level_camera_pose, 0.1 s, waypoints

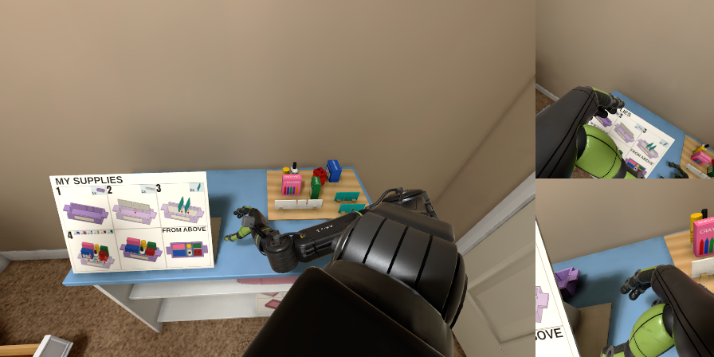R -102 549 387, -78 59 21, 25 -2 97, 72, tips 15 3 125, 23 90 125, 6 90 125, -10 40 66, -21 39 59. L -375 41 121, 59 62 52, 72 -11 -69, 96, tips 15 12 123, 21 -106 124, 4 -106 125, -13 -107 122, -28 -104 102. Base. Head -50 43. Camera 1416, 0 68 74, 100 0 0
R474637347422559521525498597072t500500500i500500500m500500500r500500500l500500500 L406510280559562552572489431096t500500500i500500500m500500500r500500500l500500500 B500500500 E500500

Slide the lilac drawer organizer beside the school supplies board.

R471637360421561508509498600072t500499500i500499500m500499500l499500500 B499499499 E498499
